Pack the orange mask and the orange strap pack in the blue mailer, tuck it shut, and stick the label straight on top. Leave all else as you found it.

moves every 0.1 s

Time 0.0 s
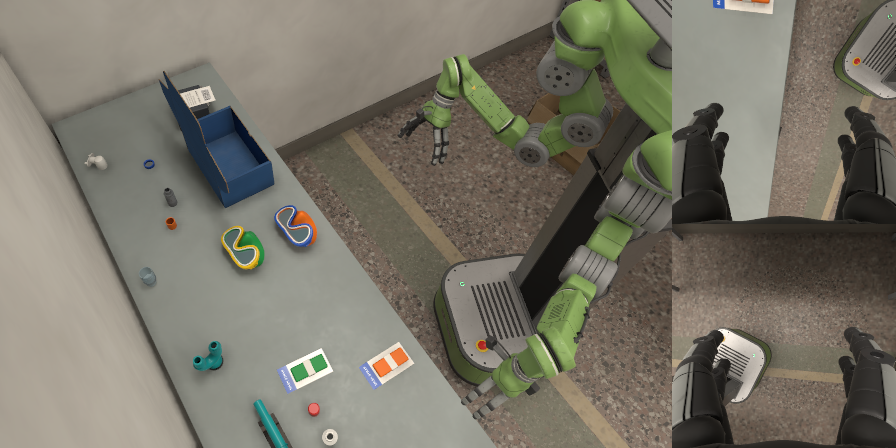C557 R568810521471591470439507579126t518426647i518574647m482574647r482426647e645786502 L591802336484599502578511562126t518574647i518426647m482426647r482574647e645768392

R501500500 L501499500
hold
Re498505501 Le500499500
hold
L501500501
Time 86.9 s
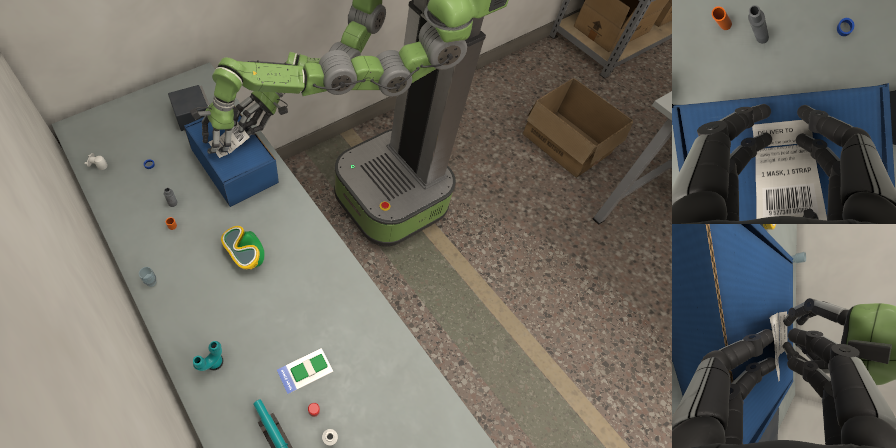C557 R430806536433540438466409478014t518482647i518513646m482511646r482483646e511819630 L410810523468593484456500590028t518522647i518478646m482479647r482523646e504765552

R503498501
R503498502
R503498502
R504498502
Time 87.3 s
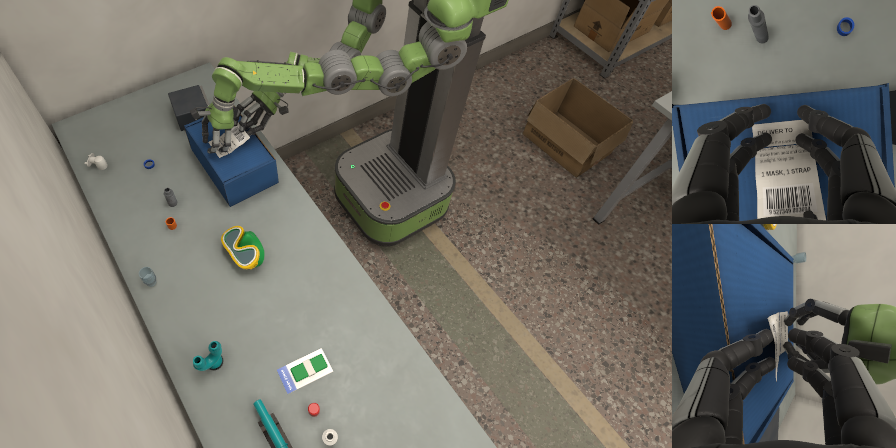C557 R431806536433540438466409478015t518481647i518513646m482511646r482482647e511819630 L410810523468593484456500590028t518522647i518478647m482478647r482522647e504765552

hold
R504498502r500502499
hold
R504498502 Lm500498501
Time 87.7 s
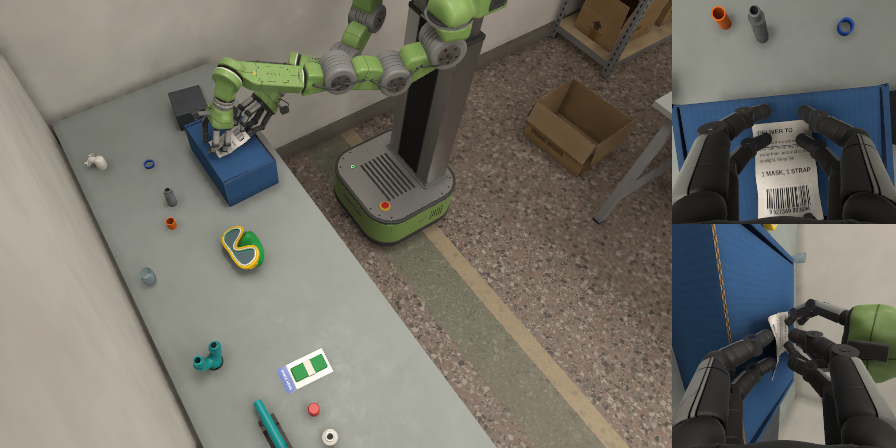C557 R431805537433540437466408478014t518482647i518513646m482511646r482481647e512819631 L410810523468593484456500590028t518522647i518478647m482478647r482522647e504765552

Rt501500500i500505500m500507500r500501499
R503499503t500497500i500507500m500509500r500499499
hold
R503498503t500498500i500504500r500500498
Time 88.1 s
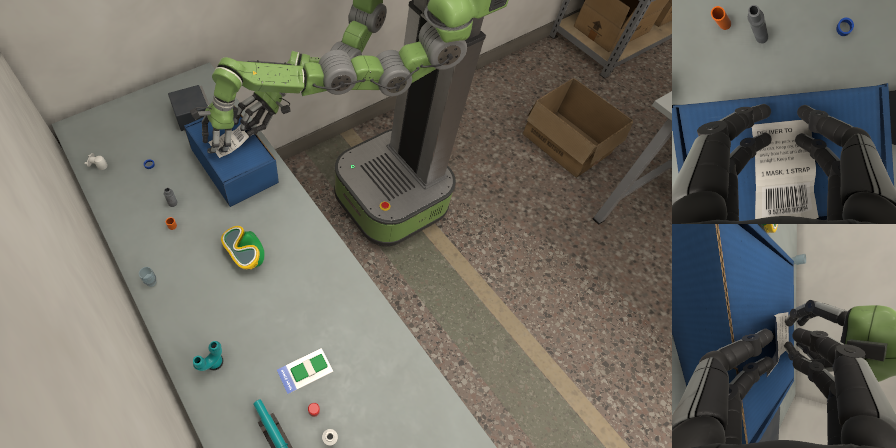C557 R432805537433540437466408478022t518480646i518518646m482519646r482480647e512819631 L410810523468593484456500590028t518522647i518478647m482478646r482522647e504765552

Rr500500499
R501500501
hold
R501501501
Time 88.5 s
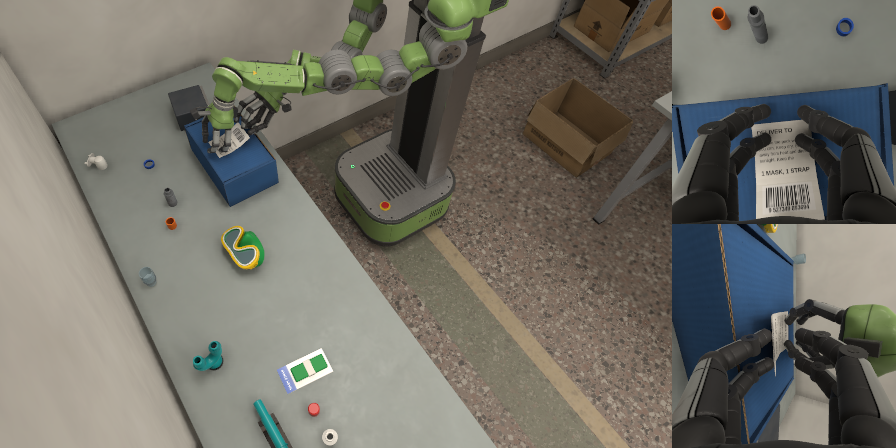C557 R433805538433540437466409478024t518480646i518520646m482520646r482480646e512819632 L410810523467593484456500590028t518522647i518478647m482478646r482521647e504765552

Lr500502501
R502500501 Lm500499502
hold
R502500501
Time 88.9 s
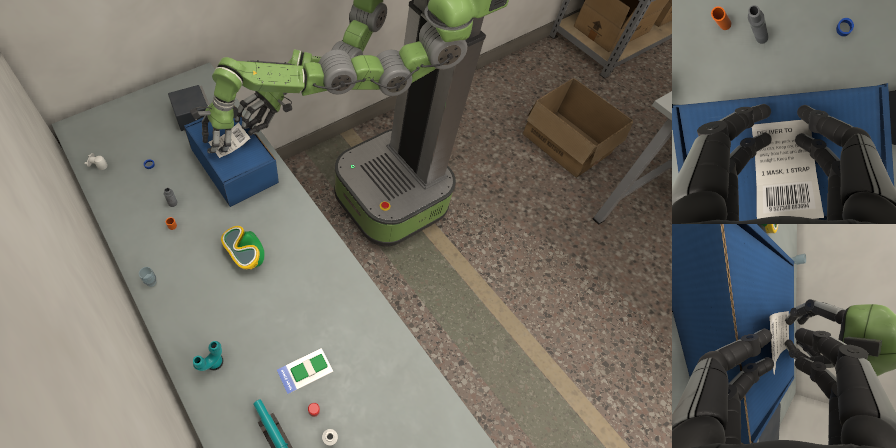C557 R434805538433540437466409478024t518480646i518520647m482520646r482480646e513819632 L410810523467593484456500590028t518522647i518478647m482478647r482522647e504765552

hold
R501500501
R501500501
hold
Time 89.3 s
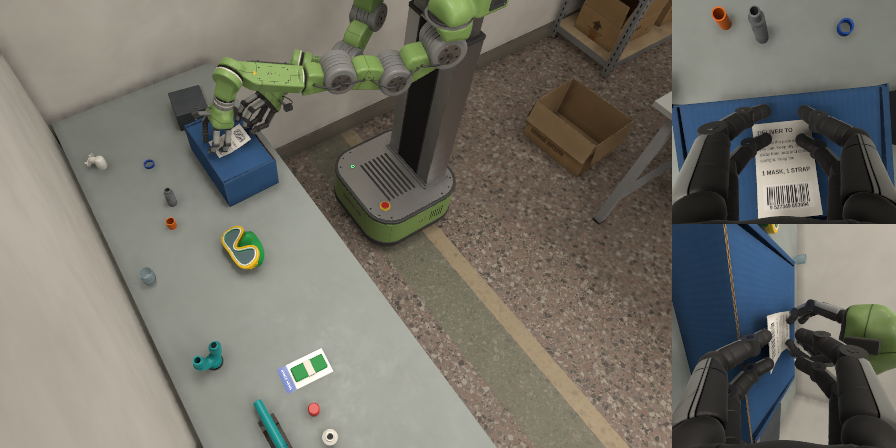C557 R434805539433540437466409478024t518480646i518520647m482520646r482480646e513819632 L410810523468593484456500590028t518522647i518478647m482478647r482522647e504765552

R502499500
R502499500 Lm500498501
hold
hold
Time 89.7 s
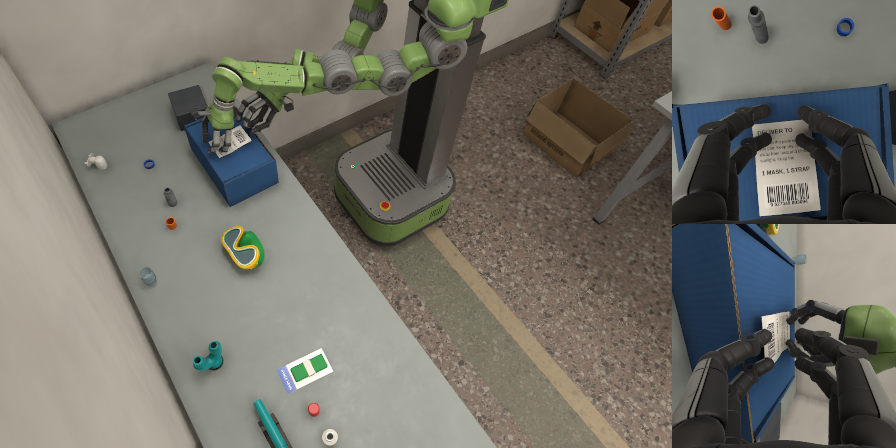C557 R435805539433540437466409478024t518480646i518520647m482520646r482480646e513820633 L410810523467593484456500590028t518522647i518478647m482478647r482522647e504765552

R500500500
hold
hold
hold
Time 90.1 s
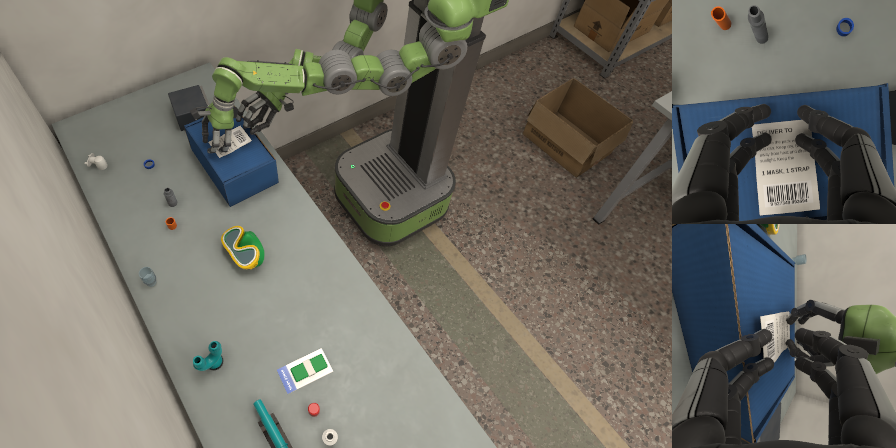C557 R435805539433540437466409478024t518480646i518520647m482520646r482480646e513820633 L410810523467593484456500590028t518522647i518478647m482478647r482522647e504765552

hold
Lr500502501
hold
hold
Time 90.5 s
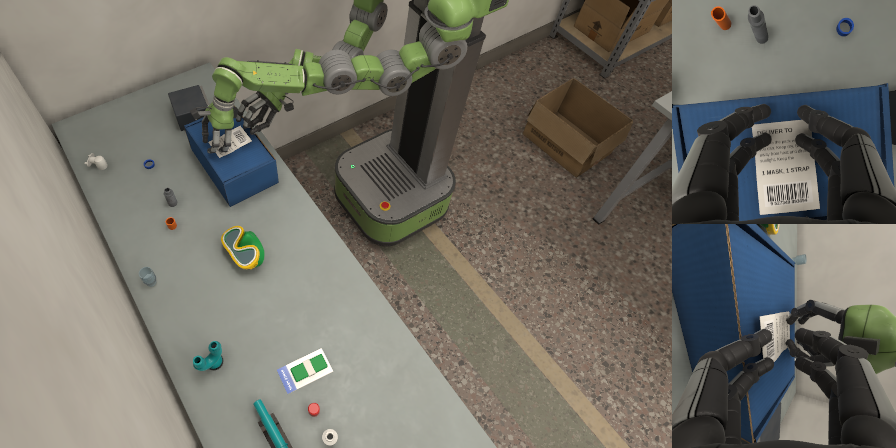C557 R435805539433540437466409478024t518480646i518520647m482520646r482480646e513820633 L410810523467593484456500590028t518522647i518478647m482478647r482522647e504765552

R502500501
R503500502
R504500502
R505501503
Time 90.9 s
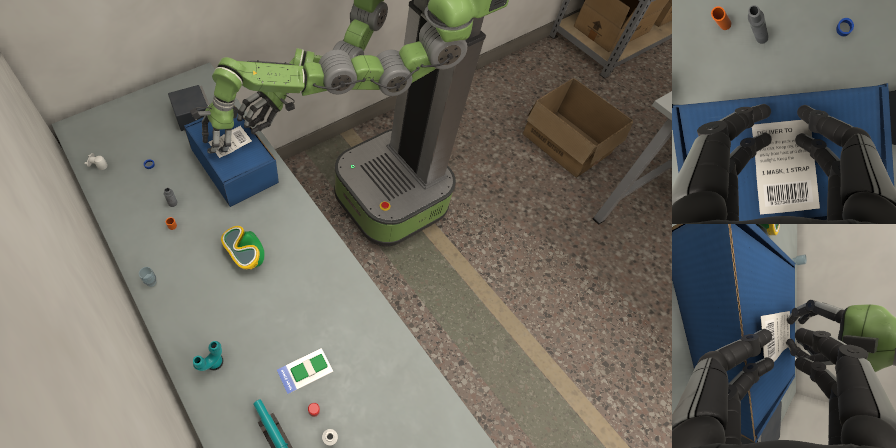C557 R436805539433540437466409478024t518480646i518520647m482520646r482480646e514820633 L410810523467593484456500590028t518522647i518478647m482478647r482522647e504765552

R509500506
R514499509 Lr500503501
R516499510
R516502510 L501509500
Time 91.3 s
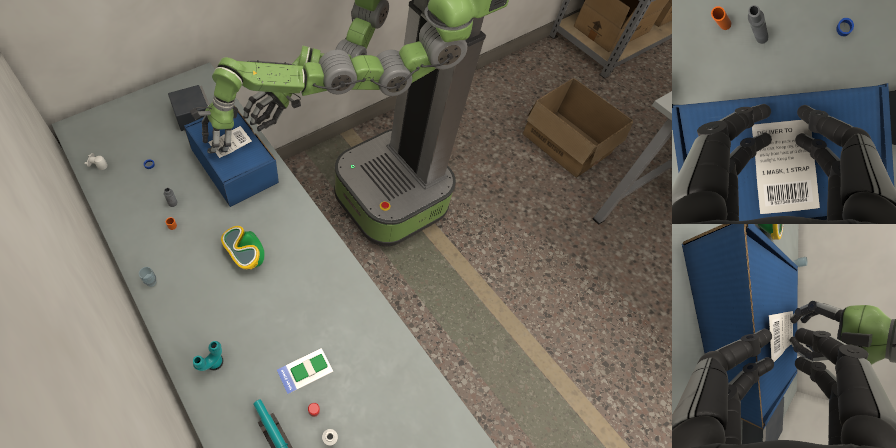C557 R441805542433540437466409478024t518480646i518520647m482520646r482480646e517821637 L410810523467593484456500590028t518522647i518478647m482478646r482522647e504765552

R514513508501503501500 L501505500
R513526505503507501500 L501500500
R512533503503509502500 L498497498
R511534502503508502500 L495495497
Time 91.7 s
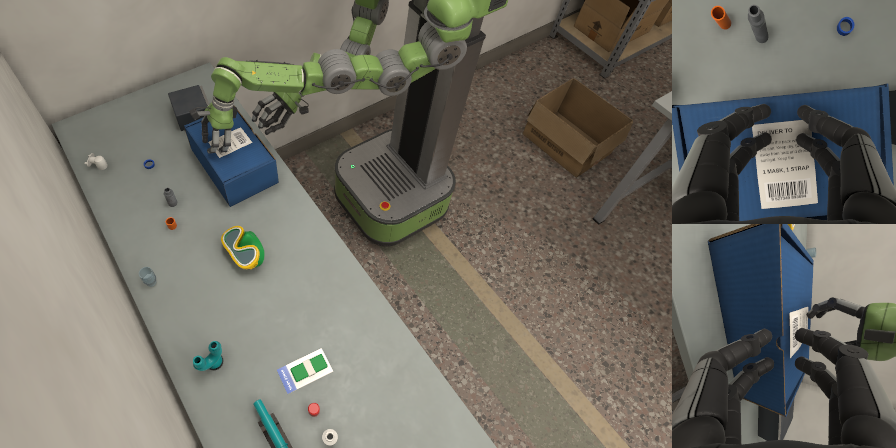C557 R446813545428541444466409478024t518480646i518520647m482520646r482480646e521824641 L410810523468593484456500590028t518522647i518478647m482478647r482523647e504763552

R505532499502506502500 L495498496r500500499
R498529496502504501500 L497503498m500501499r500498499
R493520494 L499508499
R492510494500501500500 L500509500
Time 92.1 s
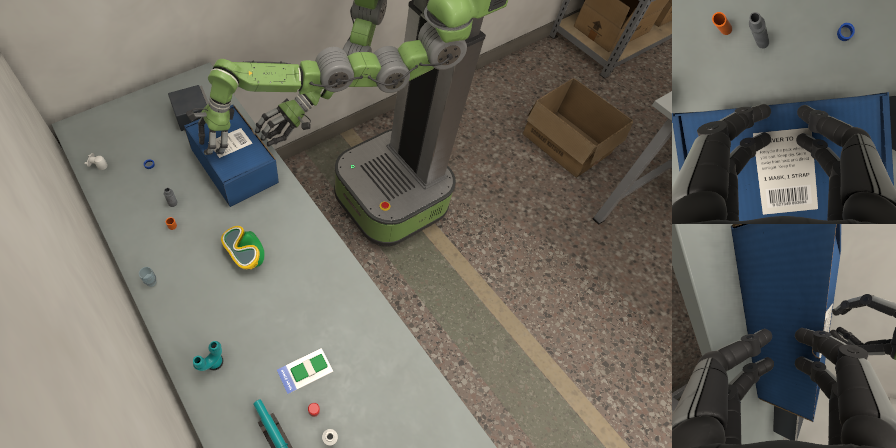C557 R446825544424541450466409477024t518480646i518520646m482520646r482480646e522826642 L408810521468593484456500590028t518522647i518478647m482477646r482523646e502761551

R494504497 L501509500m500501500
L502509501
L509509506499500502500
L517509511497500505500r500499501
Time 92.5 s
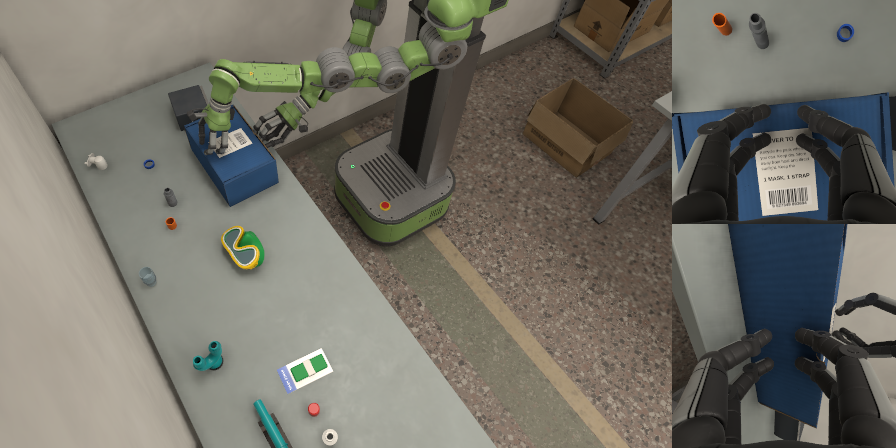C557 R444826543424541450466409478024t518480646i518520646m482520646r482480646e522826641 L408810522466593483456500590028t518522647i518478647m482478646r482522646e504764551

L523509515497500507500m500501501
L525509516497500507500
L524509515497500507500m500499502
Re500499499 L523509515496500506500m500498502r500503501e527539513
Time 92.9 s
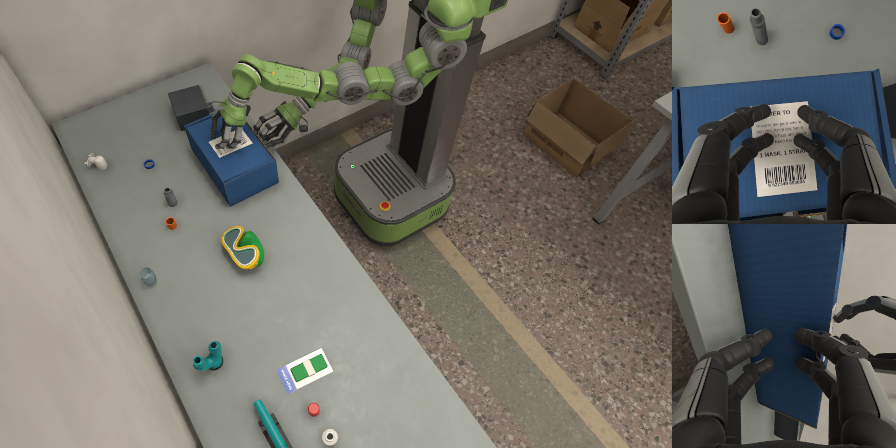C557 R444826543424541450466409478024t518480646i518520646m482520646r482480646e522826641 L417810527456587479456499590028t518522647i518478647m482481646r482520646e516781557

Re499503498 L523509515496500506500m500497502e515523508
L523509515497500506500m500496502r500503501
L524508515497500506500r500503501
L522508514497500506500m500495501r500503501
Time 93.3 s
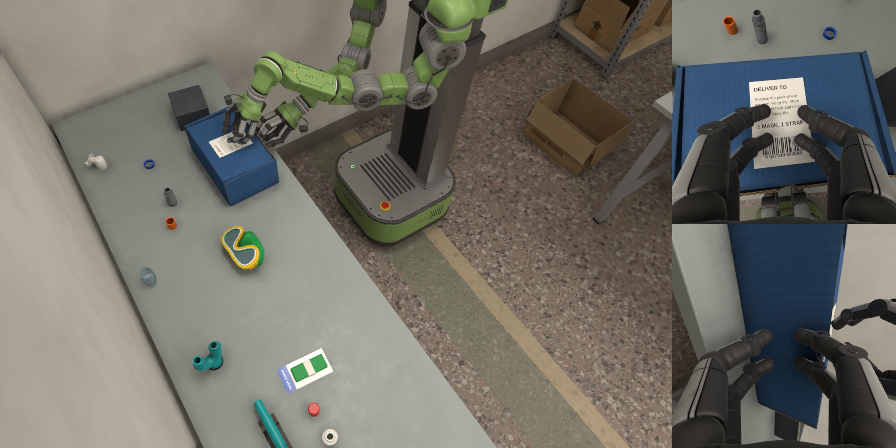C557 R444826543424541450466409478023t518480646i518519646m482520646r482480646e522827640 L425810533447581474456500590028t518522647i518478647m482480646r482521647e527792562

L514508509498500503500m500495501r500503501
hold
hold
hold
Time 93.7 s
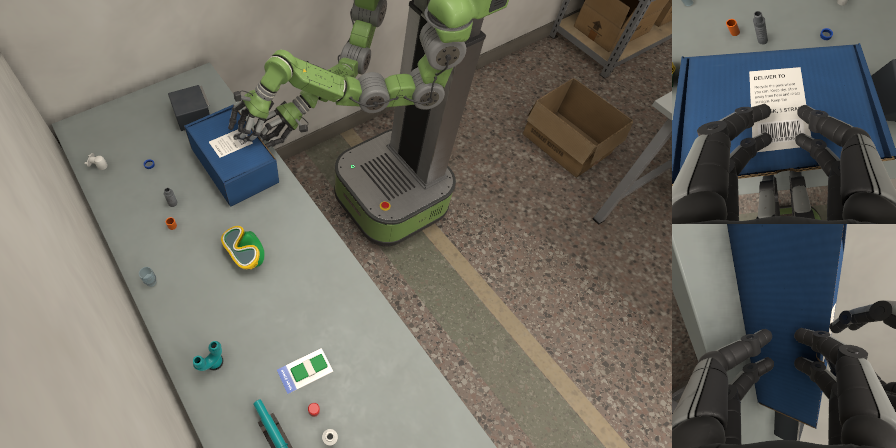C557 R444826543424541450466409478024t518480646i518519646m482520646r482480646e522827640 L429810535444578473456500590028t518522647i518478647m482478646r482522647e532795563

L499499499501500498500t500494500i500505500m500505501r500495500
L496492496502500497500t500489500i500511500m500511500r500489500
L486490490503500494500t500497499i500504499m500505499r500494499
Ri500501501m500501501 L477492485504500492500t500493497i500511496m500511496r500489496
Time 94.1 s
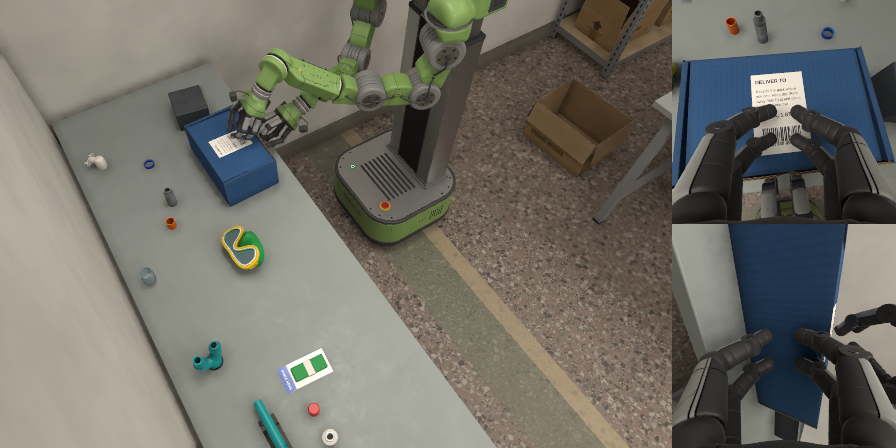C557 R444826543424541450466409478024t518480646i518520646m482520646r482480646e522827640 L426808533448582475456500590013t518514647i518485646m482485647r482515647e527790562

L473495482505500490500t500497500i500502500m500503500r500498500
L472498482505500490500i500502501m500502501r500498501
Re500499500 L473498481505500491500t500502501i500498501m500498501r500502501e462458483
L475498483504500492500t500496498i500507498m500507497r500492497e465458483
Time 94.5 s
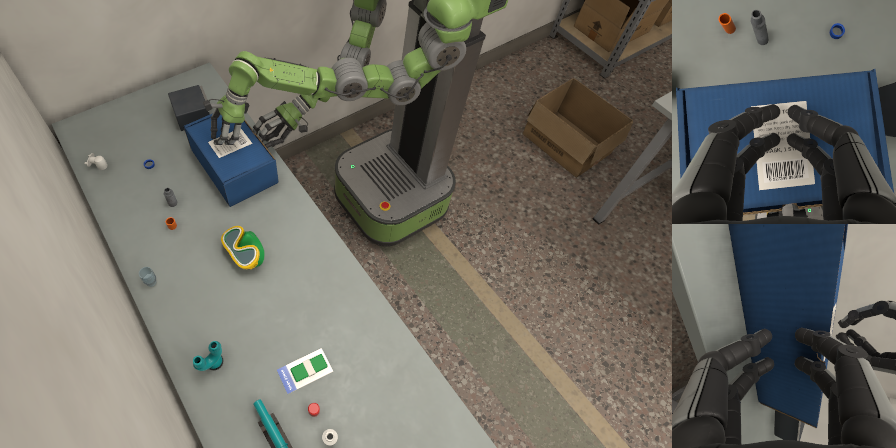C557 R444826543424541450466409478024t518480646i518520647m482520647r482480646e522827640 L414808526461590480456500590008t518512646i518488646m482488646r482512646e511773555

L480501486504500494500t501500500i500499500m500499500r500501500e472465486
L486506490503500495500t500496499i500504499m500505499r500495499e480474489
Ri500501500m500499500 L493511495t500494498i500508497m500509497r500491497
Ri500500499m500500499 L498510498t500491496i500513494m500514494r500487494
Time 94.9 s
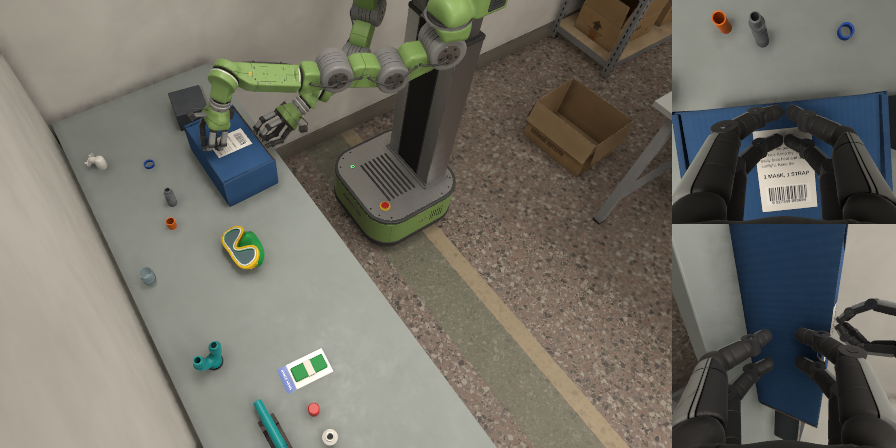C557 R444826543424541450466409478024t518480646i518520647m482520647r482480646e522826641 L408810521468594484456500590000t519507645i518493644m482493645r482507645e502761551

L501508500t500504502i500496502m500496502r500504502
L502507501i500495503
L508507505499500502500
L516507510497500505500m500494503r500505503
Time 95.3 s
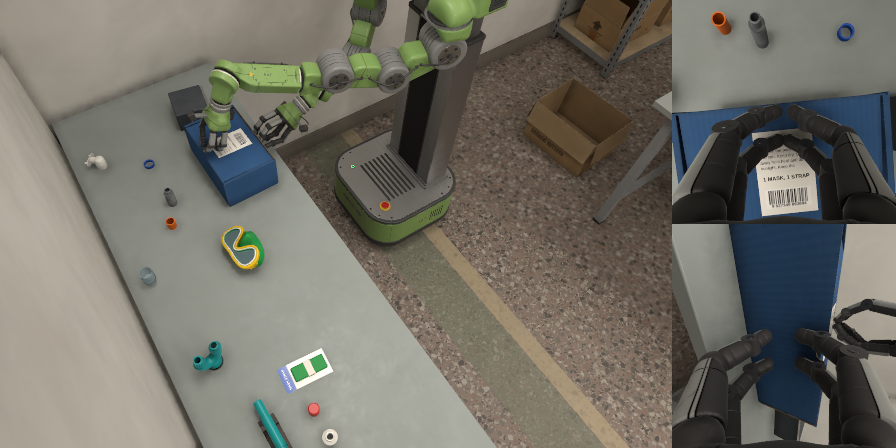C557 R444826543424541450466409478024t518480646i518520646m482520646r482480646e522826641 L409810522465592483456500590005t519511647i518490646m482493645r482507645e506769552

L522508514496500507500r500506503
R501499500 L524508516496500507500m500494503r500506503e529541514
L524508516497500506500m500494503r500507503
L524508515497500506500m500494503
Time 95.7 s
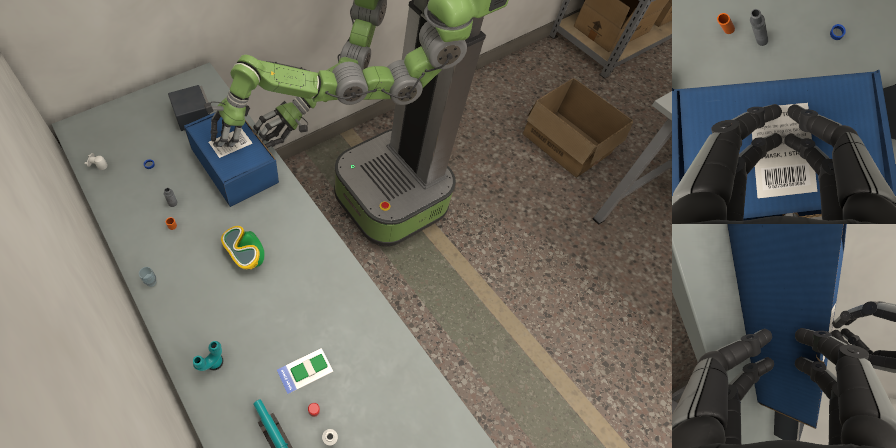C557 R444826543424541450466409478024t518480646i518520646m482520646r482480646e522826641 L417810528455587478456499590006t519511647i518489647m482490646r482510646e518783558

L523508515496500506500r500506502
L523508515496500506500m500495502
L523508514496500506500
R501499501 L523507514497500506500
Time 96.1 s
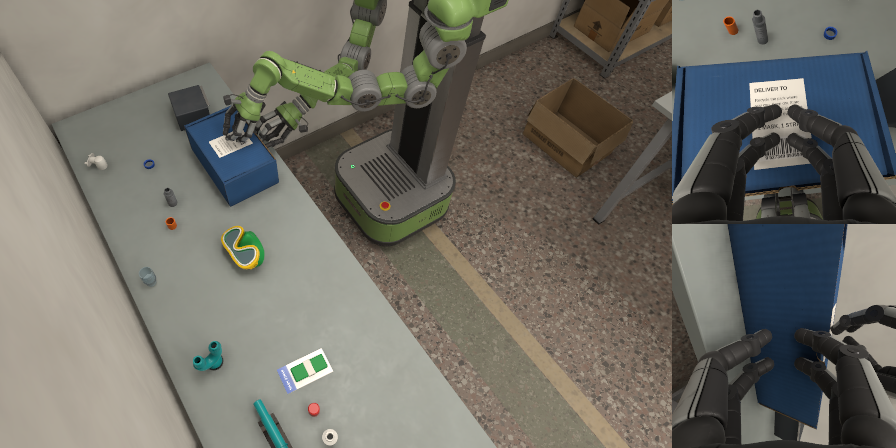C557 R444826543424541450466409478024t518480646i518520646m482520646r482480646e522826641 L425810533447581474456500590006t519511647i518489647m482488647r482512647e526792561

R510494506m500500501e503503505 L517494510497500505500
R520487513i500500501e507503512 L509478506498500504500
R519488513e506501512 L503474502m500499500r500500499
Re503499506 Lm500503499r500497499
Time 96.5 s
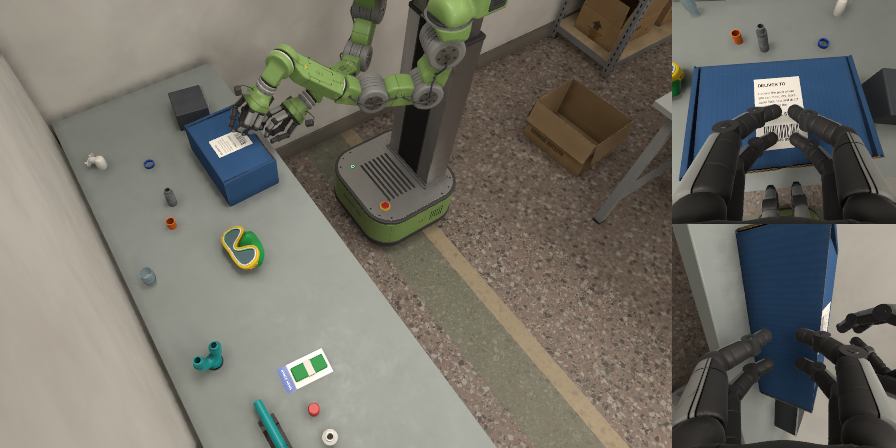C557 R450822547424541450466409478024t518480646i518520647m482520647r482480646e524826645 L429803535442577472456500590006t519511647i518489647m482486648r482514647e531794563

L501498501500500500500
Lm500503499
R500499501t500498500i500502500m500502500r500498500 L501499500t500501500i500498500m500500499r500500499
R496492510497502497500t500493500i500508500m500508500r500493500 L509493495499500501500t500507500i500492500m500494500r500506500
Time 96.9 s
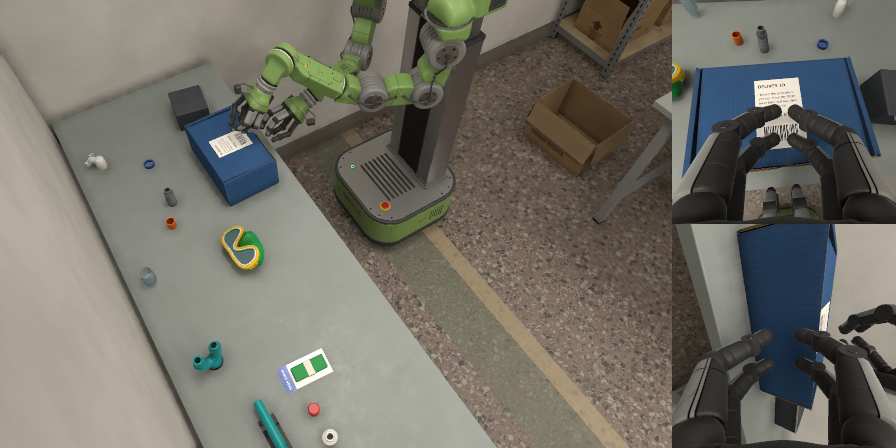C557 R450822547424541450466409478025t518479646i518520647m482520647r482480646e524826644 L429803535442577472456500590007t519511647i518489647m482488647r482512647e531794563

R489484522493506492500t500488500i500513500m500513500r500487500 L518486489499500502500t500512500i500487500m500488500r500512500
R484479530491508489500t500484500i500516500m500516500r500484500 L524481485499500503500t500516500i500484500m500484500r500516500
R483478531491508489500t500483500i500518500m500518500r500482500 L525481484499500502500t500517500i500482500m500482500r500518500
R483478531491508489500t500483500i500518500m500518500r500482500 L524482484499501502500t500517500i500482500m500481500r500518500
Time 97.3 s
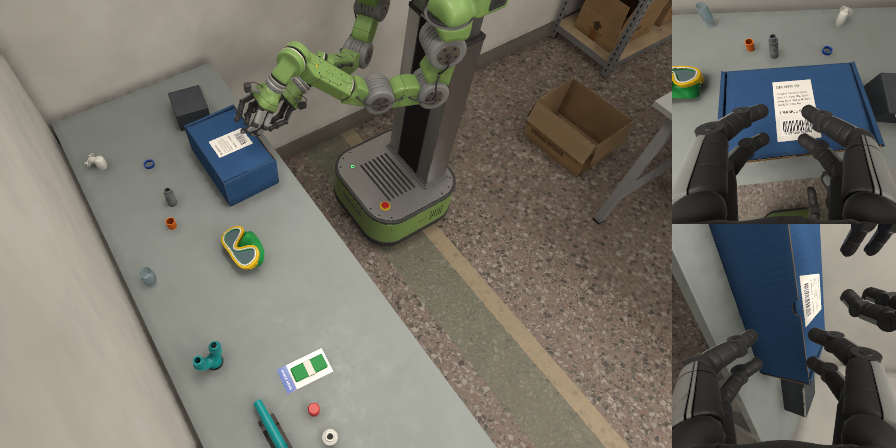C557 R444815557425545452453412492059t518462647i518537647m482537647r482463646e524825646 L437797530440574471456500590041t519529647i518472647m482472647r482528647e536795561

R483479531490508489500t500485500i500516500m500516500r500484500 L524482484498501502500t500517500i500482500m500481500r500518500
R483478531490508489500t500491500i500510499 L524481484498500503500t500517500i500482500m500482500r500518500
R483479531491508489500 L524481484t500513500i500486500m500486500r500514500
R483478531491509489500 L524481484499500502500m500492499
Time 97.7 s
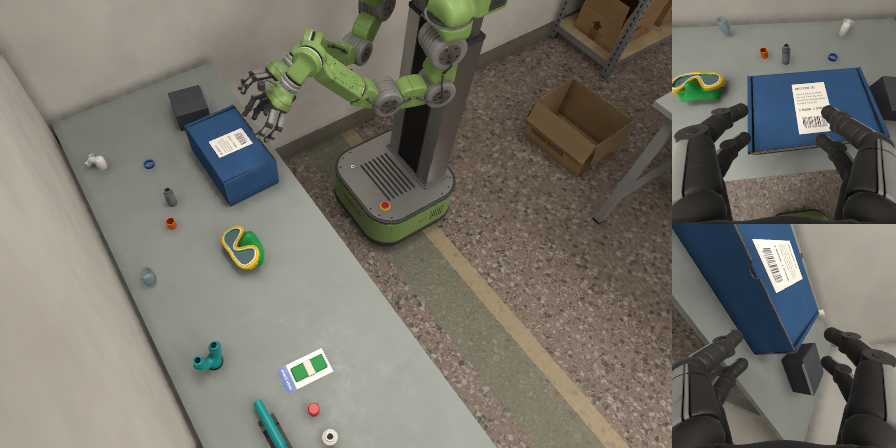C557 R437807570427550453439421509088t518448647i518552647m482552647r482448647e522821647 L446789523437571470457500590083t519550647i518451647m482451647r482549647e542795559

R483479531491509489500i500501500 L524481484499500502500
R483478531490508489500 L524481484498500502500e508501492
R483479530491508490500 L523482485498500502500e504504491
R488485521494506493500e490492497 L516488490499500502500
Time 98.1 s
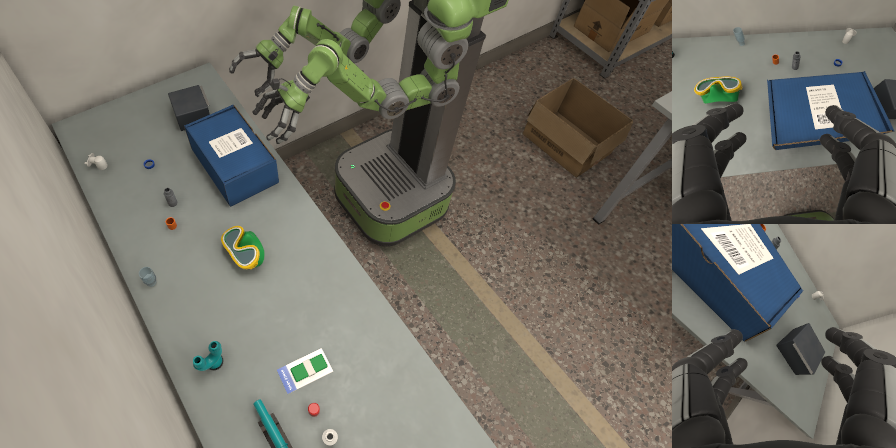C557 R429797584430555454430435529090t518447647i518553647m482553647r482447647e517816646 L457781515434568468457500590089t519553647i518448647m482447646r482552647e545795555

R495493510e494497497 L507494496
Re498500498 L502499499
R501499500500500500500
hold
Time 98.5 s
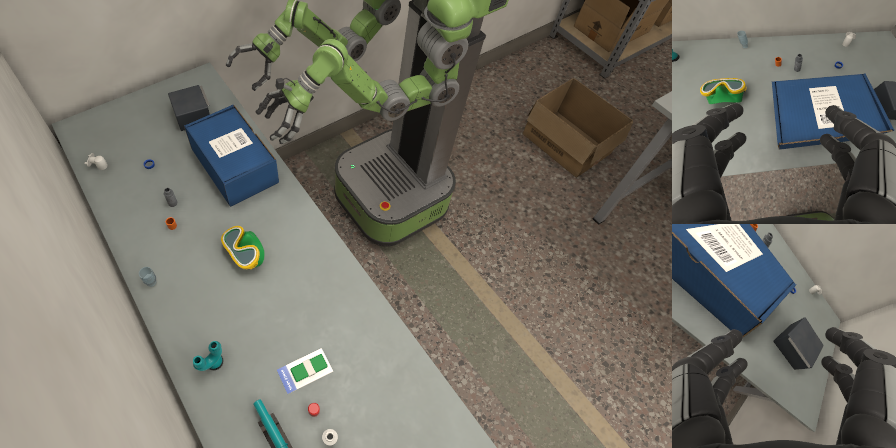C557 R429797585431556454429437530090t518447647i518553647m482553647r482447647e516816646 L457780515434568469457500590089t519553647i518448647m482447646r482552647e545795555

hold
hold
hold
hold
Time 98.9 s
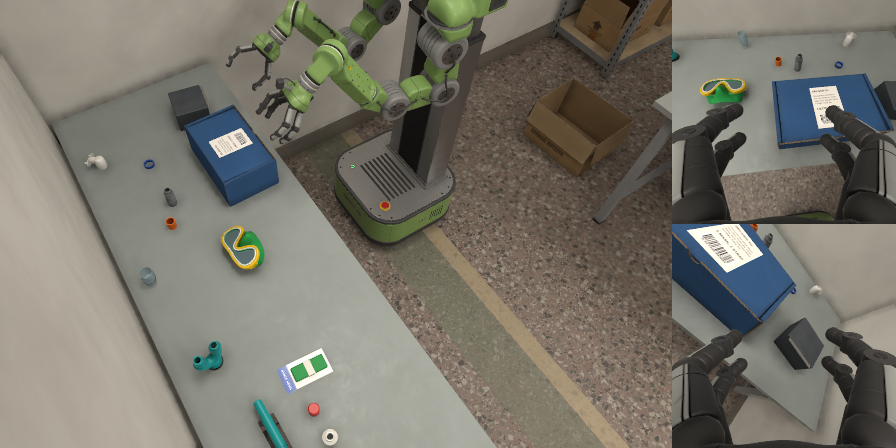C557 R429797585431556454429437530090t518447647i518553647m482553647r482447647e516816646 L457780515434568469457500590089t519553647i518448647m482447646r482552647e545795555

hold
hold
hold
hold
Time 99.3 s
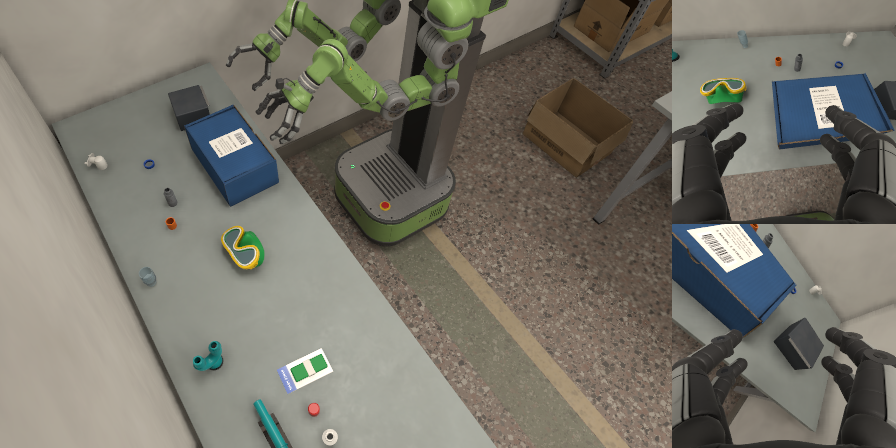C557 R429797585431556454429437530090t518447647i518553647m482553647r482447647e516816646 L457780515434568469457500590089t519553647i518448647m482447646r482552647e545795555

done
